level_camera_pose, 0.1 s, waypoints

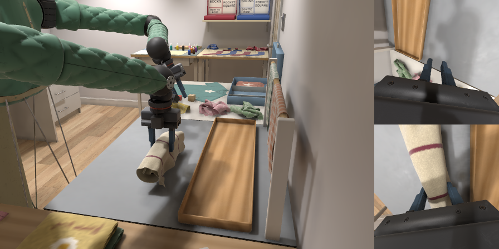R -82 414 836, 0 100 0, 97 0 -24, 48. L -30 353 1167, 41 90 -10, -88 43 20, 23. Base. Camera 494, 0 38 93, 100 1 0
R480603459500600500597500476048 L493588542541590490412543520023 B500500500

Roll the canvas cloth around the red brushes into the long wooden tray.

R481603457500600500597500476047 L492588542541591490411542520023
